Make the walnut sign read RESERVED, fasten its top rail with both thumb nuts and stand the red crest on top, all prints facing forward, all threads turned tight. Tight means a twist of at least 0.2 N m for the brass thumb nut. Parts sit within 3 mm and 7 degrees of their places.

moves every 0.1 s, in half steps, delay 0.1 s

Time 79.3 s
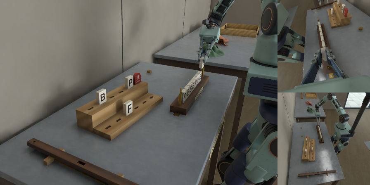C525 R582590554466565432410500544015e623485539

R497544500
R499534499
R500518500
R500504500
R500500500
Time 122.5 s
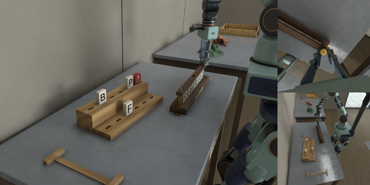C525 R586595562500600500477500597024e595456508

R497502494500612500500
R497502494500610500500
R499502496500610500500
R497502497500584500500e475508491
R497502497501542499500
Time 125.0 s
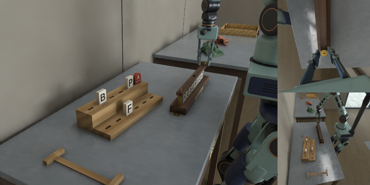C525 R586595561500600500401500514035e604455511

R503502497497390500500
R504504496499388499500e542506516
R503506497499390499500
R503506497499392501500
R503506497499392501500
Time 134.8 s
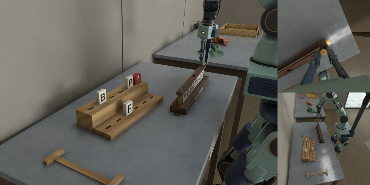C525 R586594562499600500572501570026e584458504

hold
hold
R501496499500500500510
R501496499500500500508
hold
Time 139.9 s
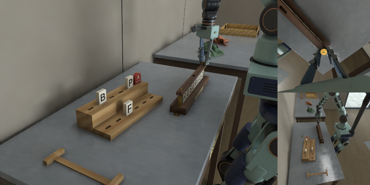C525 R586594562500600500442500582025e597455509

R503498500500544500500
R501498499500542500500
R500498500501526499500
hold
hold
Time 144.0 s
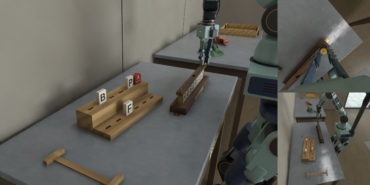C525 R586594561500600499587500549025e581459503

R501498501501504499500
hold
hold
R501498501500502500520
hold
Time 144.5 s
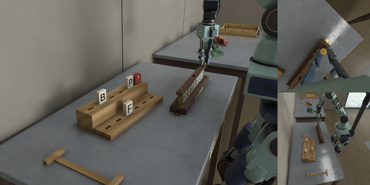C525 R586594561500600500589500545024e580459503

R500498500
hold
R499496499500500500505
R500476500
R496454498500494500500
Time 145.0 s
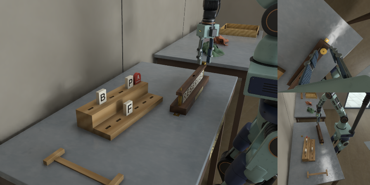C525 R586593562500600500589500545050e581459503

R476454495500478500500
R456466491500460500500
R445482488499444499500
R444492489499430499500
R441498489500418500500
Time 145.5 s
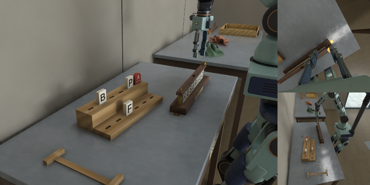C525 R577583560500600500568500573050e582454496

R438500489499410501500
R435502486499406501500
R433502486500404500500
R433502486500404500500e502504509
R433502489497404500500
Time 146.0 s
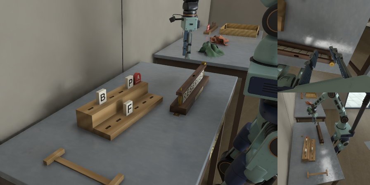C525 R559584556501600500487500599050e582454495

R435502489497406500500
R433504486499404501500
R434504485499404501500
R434502488500404500500
R434502488500404500500
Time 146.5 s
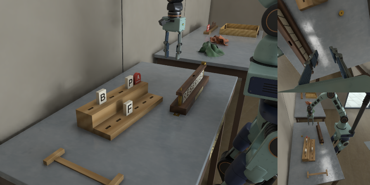C525 R540584552501600500413501549050e580457499

R435502486499406501500
R433502486499402501500
R434502488500404500500
R434502488499406499500
R433504486497406500500
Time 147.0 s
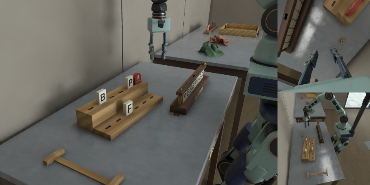C525 R522585548501600500408501460050e577461503

R433506486499404501500
R434508488500404500500e486532526
R434514488500402500500
R438524489497402500500
R448536488499406501500
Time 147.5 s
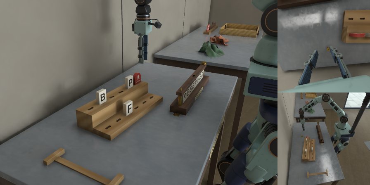C525 R504587544501600500477500403050e571471510

R458546490500410500500
R469550493500416500500
R479552495499428501500
R492554500499444501500
R497556500501458501500
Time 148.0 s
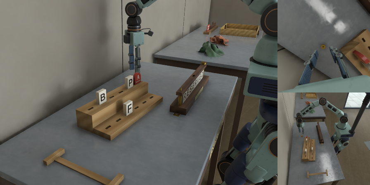C525 R495600542501600499552499414050e566484517

R499550499501476501500
R500540497500490500500
R500522500500496500500
hold
R501500501
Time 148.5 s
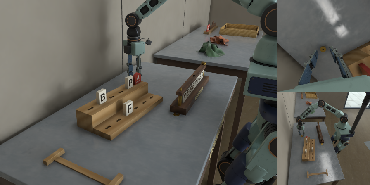C525 R495611542501600500565499424050e563491519

hold
R500500500
hold
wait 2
R499518501500500500492
R497534503
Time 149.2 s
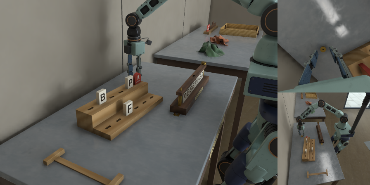C525 R495611542500600500565500424050e564491519

R497538503
R497528503500500503460
R499516501500500503460
R500506500500500500464
R500500500
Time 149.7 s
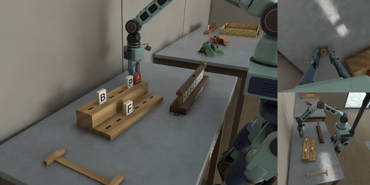C525 R494618543499600500565500424026e562496521

R500496500
R503480497500498500500
R506462492500494500500
R516448479500484500500
R527442464500470500500
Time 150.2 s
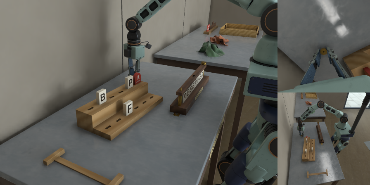C525 R495614542500600500567500426026e563493520

R537446446500454500500
R549456433499442499500
R554466426499438499500e546444490
R558474422497438497500e546450490
R558476419497438497500e542454486
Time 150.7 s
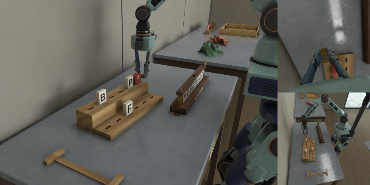C525 R506601527499600501592501462026e574475516

R558476419499436499500e539456483
R558476419499436499500
R558478422499438499500
R557478420499438499500
R557476420499438499500
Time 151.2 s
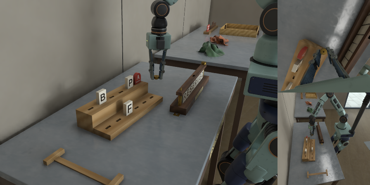C525 R523594505499600501598501522026e585462510

R558476422499438499500
R554478423499440499500
R549480430499446499500
R543484438499456499500
R537488446497468497500
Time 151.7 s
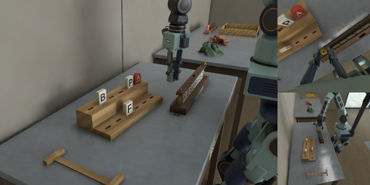C525 R538588484499600501570500571026e594452502

R530492456499480499500
R523502466499490499500
R518510475
R510508488
hold
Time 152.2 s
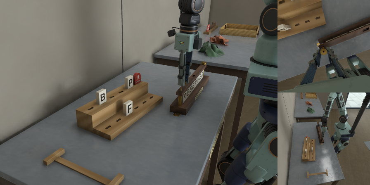C525 R546587473500600500556500583026e596449497

R500500500
hold
hold
hold
hold
R490504507
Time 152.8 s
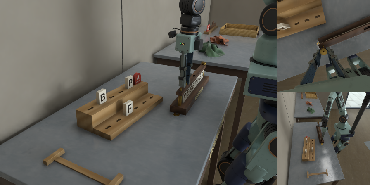C525 R547588472500600500557500582026e596449497

R484510512
R487512509
R494508503
R500506500
R501508499
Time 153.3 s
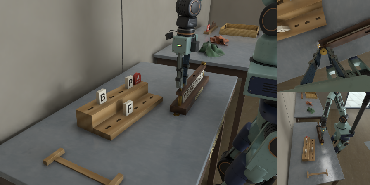C525 R544590474500600500557500582026e593451499

R500508500
R500508500
hold
R500504500
hold
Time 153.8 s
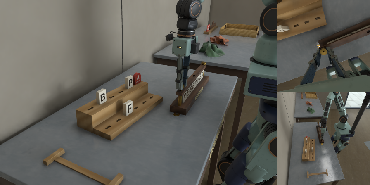C525 R544591474500600500557500582026e592451499

hold
R500508500
R500512500
R500512500
R501512499500506500500
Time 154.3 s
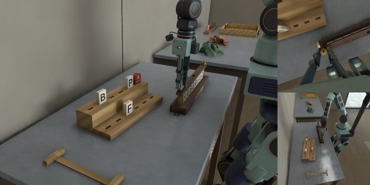C525 R544592474500600500557500582026e591452499

R503510500500544500500
R500502500500582500500
R499500501500602500500
R499500501500606500500
R499498501500602500500
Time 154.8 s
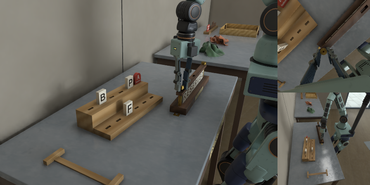C525 R544594474500600500590500543026e589450493

R499498501500602500500
R499498501500604500500
R499500501503602500500
R500500503503602500500
R500500503501602501500
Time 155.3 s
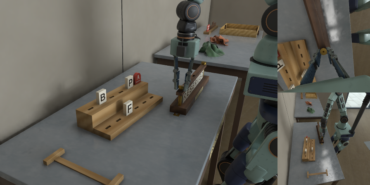C525 R544593474500600500586500448026e587447484

R500500503499604501500
R500500503500602500500
R499500501500602500500
R500500503500604500500
R500500503501606501500e498498480
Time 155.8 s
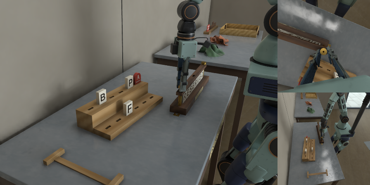C525 R544594474500600500505500400026e585446476

R499500501501604501500
R499500501500602500500
R499500501500604500500
R499500501501602501500
R499500501501602501500
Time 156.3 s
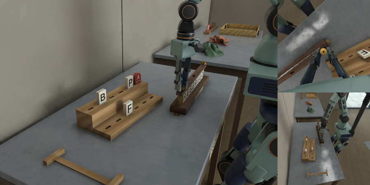C525 R544594474500600500419500441026e584445470

R500500503500604500500
R499500501501602501500
R500500500501606501500
R499500501501604501500
R500500500500600500500
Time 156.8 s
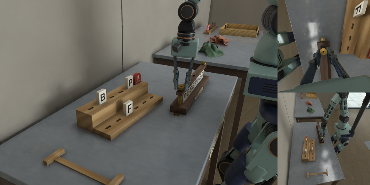C525 R544593474500600500407500536026e583445463

R500500500500602500500
R499500501500602500500
R499500501501596501500
R499500501501560501500
R499500501500518500500
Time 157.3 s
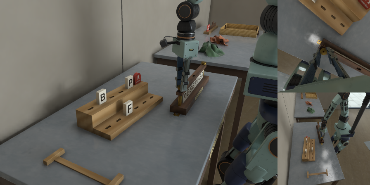C525 R544593474500600500477500597026e581446457

hold
hold
R499484501
R500470503501492501500
R503476503501472501500
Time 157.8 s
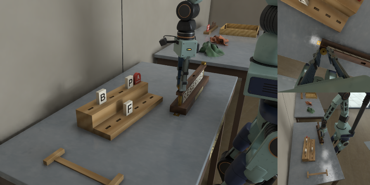C525 R544592474500600499485501599026e582445456

R504490502501450499500
R501498504500432497500
R501500504500418497500
R503500506500406500500
R503500506500400500500
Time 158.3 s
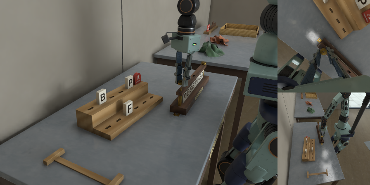C525 R544589475500600500439500579026e586444458

R503500506499396499500
R503500506499396499500
R503498506500396500500
R504498504500396500500
R504500504500394500500
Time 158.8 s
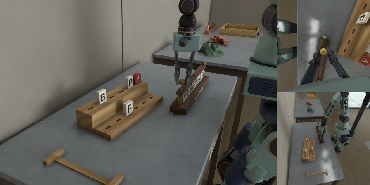C525 R545589477500600500400500493026e588443464

R503502506499396499500
R503500506499394499500
R503500506500396500500
R503500506500396500500
R503500506501394499500
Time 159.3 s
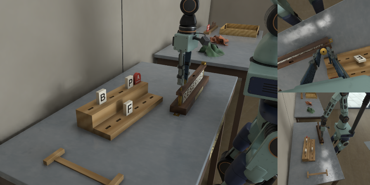C525 R546589478500600500452499412026e590443470

R503500506501396499500
R503502506500398500500
R503502506500396500500
R503502506500398500500e506504530
R503504503500406500500
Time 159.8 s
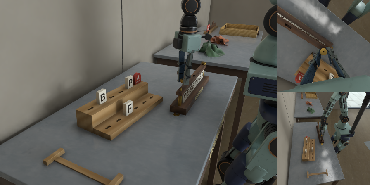C525 R547589480500600500548500412026e591443475

R501504501499418499500
R500504500500430500500
R500506500500444500500
R500510500500458500500
R500514500500470500500
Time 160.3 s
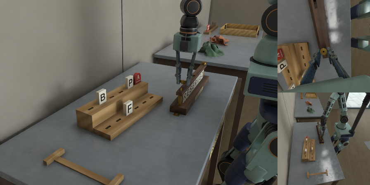C525 R547590480500600500595500468026e592444481

R500518500500484500500
R500518500500496500510
R500512500500500500507
hold
hold
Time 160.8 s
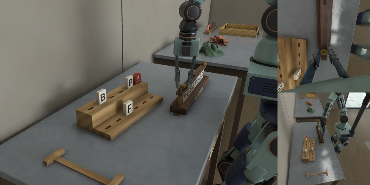C525 R547594480500600500598500482033e588447484

hold
R500498500
R499496499500500500467
hold
hold
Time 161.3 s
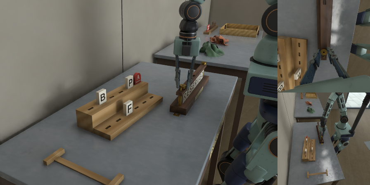C525 R547594480500600500598500482027e588446484

hold
hold
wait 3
R501486499
R499474496
R494480484
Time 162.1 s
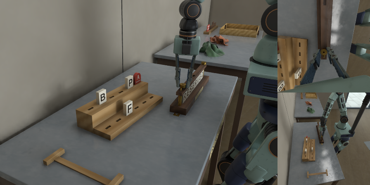C525 R547592480500600500598500482026e589446483

R487492474
R487498474
R491500481
R496502490
hold
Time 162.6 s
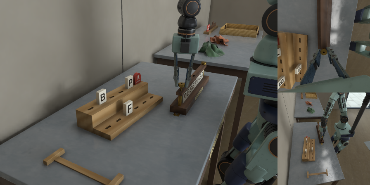C525 R544590474500600500598500482026e590445480

R500500500
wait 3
R500502500
R500504500
R500506500
R500508500
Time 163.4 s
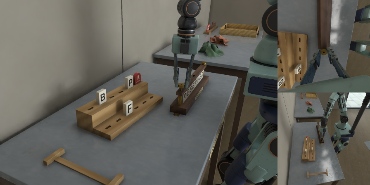C525 R544591474500600500598500482026e589445481

R500508500
hold
hold
hold
R500502500
R500506500
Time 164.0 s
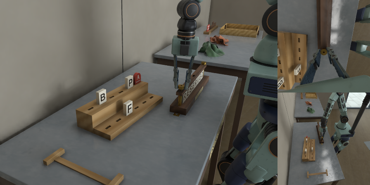C525 R544592474500600500598500482026e588446481

R500506500
R500504500500508500500
R500502500500544500500
R500502500500584500500
R500502500501602501500
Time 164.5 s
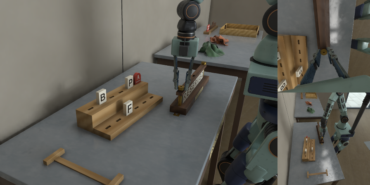C525 R544593474500600500595500468026e586446480

R500502500500604500500
R499502499500604500500
R499502499500608500500
R499502499500606500500
R499502499501606501500
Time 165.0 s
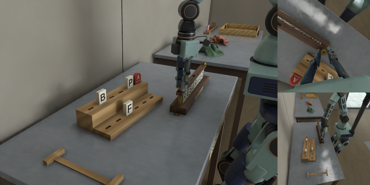C525 R544593474500600500527500404026e585445473

R499502499501604501500
R499502499500604500500
R499502499500606500500
R499502499500608500500
R499502499501606501500
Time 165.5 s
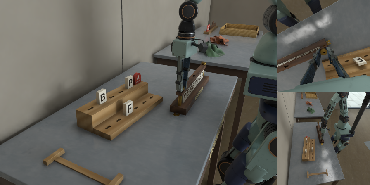C525 R544593474500600500433500426026e583445466

R499502499501604501500
R497502500500606500500
R497502500499604501500
R497502500500604503500
R497502500501604501500
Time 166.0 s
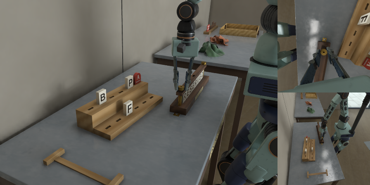C525 R544593473500600500401500516026e582445460

R499500501501606501500
R499500501501604501500
R499500501501604501500
R499500501501598501500
R499500501501560501500
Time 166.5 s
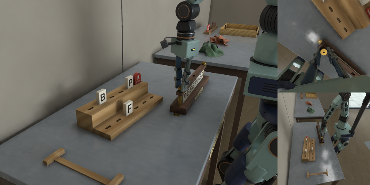C525 R544593474500600500459500591026e580447452

hold
hold
hold
R500500500500500500510
R500500500500500500508
